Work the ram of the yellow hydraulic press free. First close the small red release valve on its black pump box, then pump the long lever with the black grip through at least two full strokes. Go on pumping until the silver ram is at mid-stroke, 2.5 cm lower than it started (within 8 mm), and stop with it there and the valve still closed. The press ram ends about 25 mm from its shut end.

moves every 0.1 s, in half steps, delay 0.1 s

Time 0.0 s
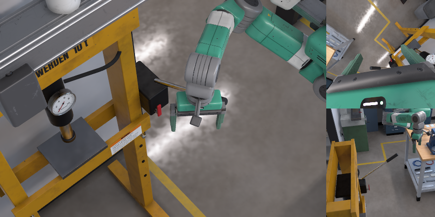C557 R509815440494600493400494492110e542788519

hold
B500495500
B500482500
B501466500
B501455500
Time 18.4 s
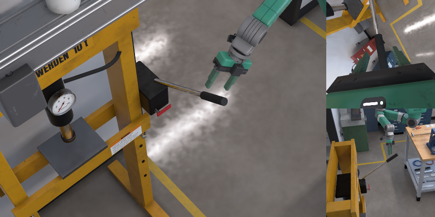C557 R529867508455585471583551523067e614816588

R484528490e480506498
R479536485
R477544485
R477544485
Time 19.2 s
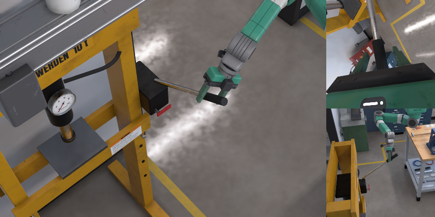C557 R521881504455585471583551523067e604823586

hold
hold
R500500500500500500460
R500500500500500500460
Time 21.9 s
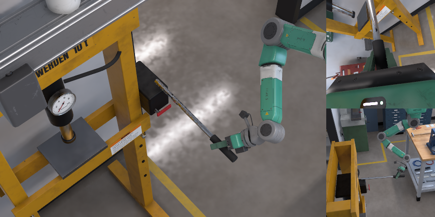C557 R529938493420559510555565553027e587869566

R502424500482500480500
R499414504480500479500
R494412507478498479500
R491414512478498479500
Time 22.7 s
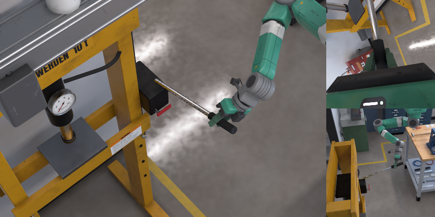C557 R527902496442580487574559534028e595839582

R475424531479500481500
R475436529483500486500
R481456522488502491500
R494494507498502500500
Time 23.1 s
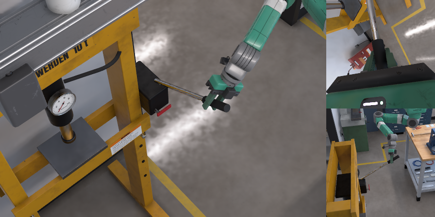C557 R522884502454585474581552525028e601823585

R508534490509500508500
R519566479517500514500
R522580476521498517500
R521590478525498518500
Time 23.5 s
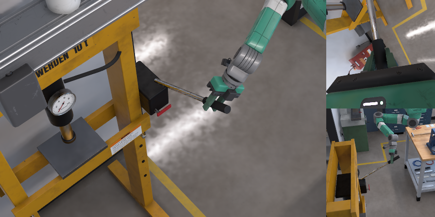C557 R523889500449583478579555526027e600826584

R518594481525498518500
R514596485525498518500
R511596488527500518500e462578465
R508600493527500518500
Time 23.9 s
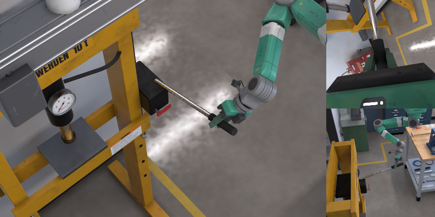C557 R528908494437577491570561536028e593844580

R505598497527500518500
R500600502527500516500
R497598505525500516500
R494586509524500513500
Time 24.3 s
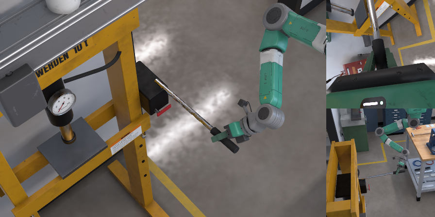C557 R529928493425566504560565547027e587861571

R494566511519500508500
R496538509512500503500
hold
hold
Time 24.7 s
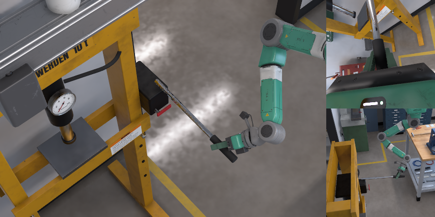C557 R529940493419558511554565554027e586869565

R499492504500500492500
R502468502493500486500
R500440502487500483500e500448531
R499424504482500480500e505434536
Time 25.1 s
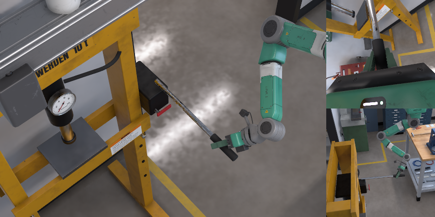C557 R529935493422562509557564552027e587866567

R494416507480500479500
R492412510480500479500
R488414516478500481500
R486414519478500481500
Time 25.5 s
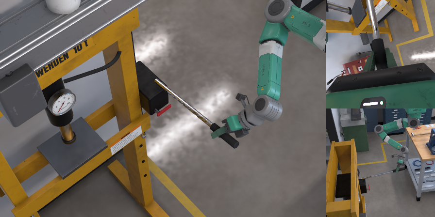C557 R529916493433574498567562542028e589851576

R480416524478500481500
R478418528478500481500
R474418533478500481500
R472424535479500481500
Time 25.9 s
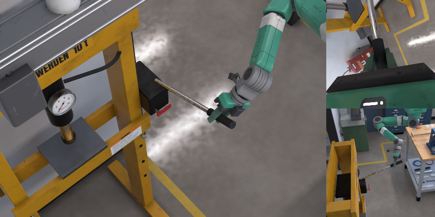C557 R526897497445582483576557531028e596832583

R474438533483502486500e525438505
R478458526488502491500
R492496509498502500500
R506534493509500508500
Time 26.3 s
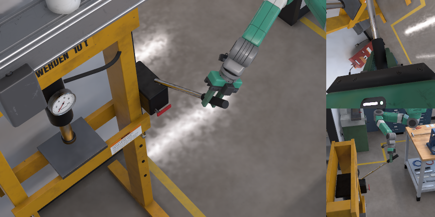C557 R521882502455585472582552524027e602819585

R516568481517500514500
R521584478523500517500
R519592479525498518500
R516596483527498518500
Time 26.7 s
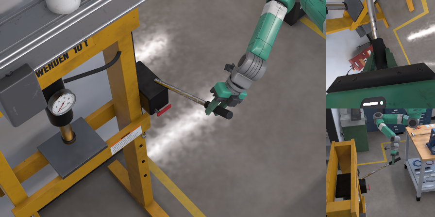C557 R525893498446582481577557528027e597828583

R511598488527500518500
R508598491527500518500
R505600497527500518500
R502602500527500518500
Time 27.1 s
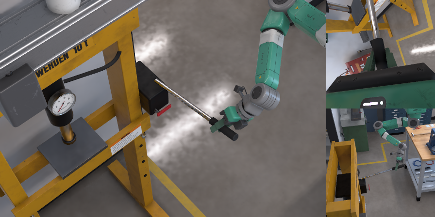C557 R529913493433574495567563539027e590847577

R497604505527500518500e471570453
R494598509527500516500
R491584512524500513500
R491560512519500508500
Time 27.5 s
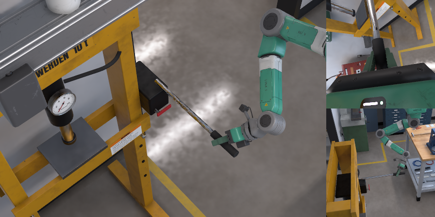C557 R529933492422563507557565550027e585863568

R494518509507500497500
R497474505496500489500
R497442505487502483500
R496422507484500480500
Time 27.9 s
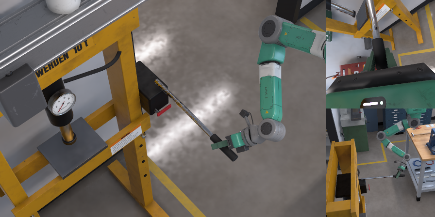C557 R529936493422562508556564552027e585865567

R494414511480500479500
R489412514480500479500
R486414519479500481500e521410537
R483416523479500481500
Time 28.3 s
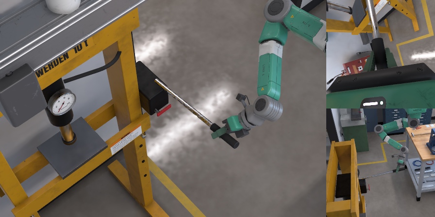C557 R529916493433574497566562542027e589850576

R478416526479500481500
R475418529478500481500
R472418535478500481500
R469424538479500481500
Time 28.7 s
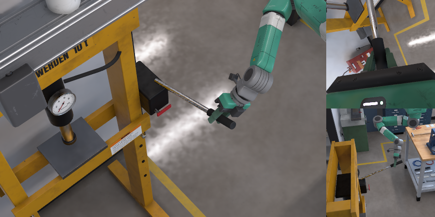C557 R526897496445582483576557531028e595829582

R472436537483502484500
R475458529488502489500
R491498512500502500500
R505538495510502508500
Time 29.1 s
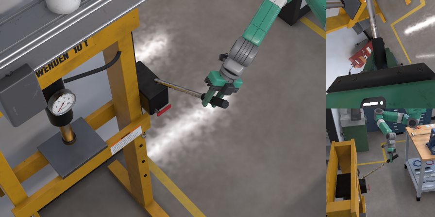C557 R522882502455585471582551524027e602816584

R514570483519500516500
R518586481523500517500
R516592483525500518500
R514596485525498518500
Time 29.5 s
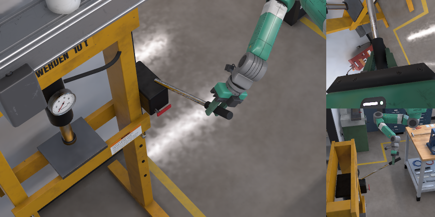C557 R525893498446582481577557529027e597825583

R510598490527498518500
R508598493527500518500
R502602498529500518500e464584459
R500602502527500518500e466574456
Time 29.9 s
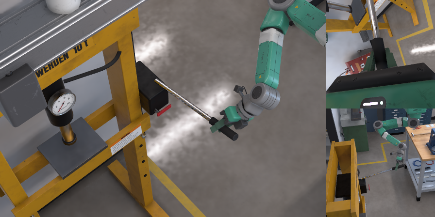C557 R529913493433574495567563539028e589846577

R496604507527500518500
R492600510527500516500
R491584514524502513500
R491560514519502508500
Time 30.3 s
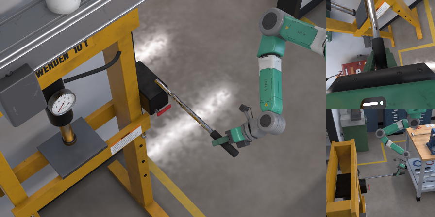C557 R530933492423563507557565551027e584862568

R494518511508502500500
R496476507496500489500
R496442507487500483500
R494422507484500480500e506430538
